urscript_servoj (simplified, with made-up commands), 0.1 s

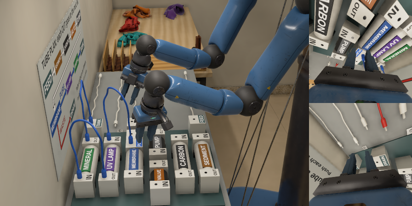R joints -18 25 92 -8 -98 -44, 619 -67 128, 35 -2 -94, -81 49 -32, 29. L joints 6 26 91 16 -109 -77, 604 207 130, 15 -25 -96, 97 22 10, 29. Torso joints 726. Base. Camera 770 1288 848, -16 -86 -48, -98 20 -3
right: servoj([-0.3222, 0.4335, 1.6089, -0.1355, -1.7072, -0.7725])
right: rq_move(176)
left: servoj([0.0970, 0.4553, 1.5928, 0.2850, -1.9002, -1.3448])
left: rq_move(177)
set_torso([0.726])
set_base([0.000, 0.000, 0.0000])

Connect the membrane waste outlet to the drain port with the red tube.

right: servoj([-0.2956, 0.3847, 1.6576, -0.2547, -1.7562, -0.8863])
left: servoj([0.0503, 0.4279, 1.6624, 0.1866, -1.9228, -1.3764])
